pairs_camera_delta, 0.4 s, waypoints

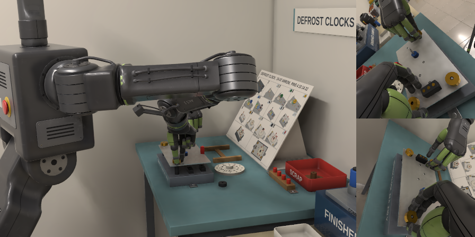R -2 120 1328, 3 97 25, 19 -25 95, 14, tips 13 30 124, 23 62 125, 5 57 125, -10 41 58, -21 40 53. L 25 67 1515, 4 97 24, -20 -23 95, 35, tips 15 -22 124, 24 -71 125, 6 -72 125, -10 -40 66, -22 -39 59. Base. Camera 514, -3 -97 -24

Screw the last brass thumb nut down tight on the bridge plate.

R: position x=-1 y=+1 z=+1 rotation rx=+0.3 ry=+6.9 rz=+1.8 grip=-14 thumb thumb_x=+6 thumb_y=+30 thumb_z=-12 index index_x=-2 index_y=-16 index_z=-6 middle middle_x=+0 middle_y=-13 middle_z=-7 ring ring_x=-1 ring_y=+1 ring_z=-2 little little_x=+0 little_y=+1 little_z=-1 | L: position x=+0 y=+0 z=+0 grip=+1 thumb thumb_x=-1 thumb_y=-1 thumb_z=+0 index index_x=+0 index_y=+0 index_z=+0 middle middle_x=+0 middle_y=+1 middle_z=+0 ring ring_x=+0 ring_y=+0 ring_z=-1 little little_x=+0 little_y=+0 little_z=-1 | base forward=+0 left=+0 turn_left=+0.0
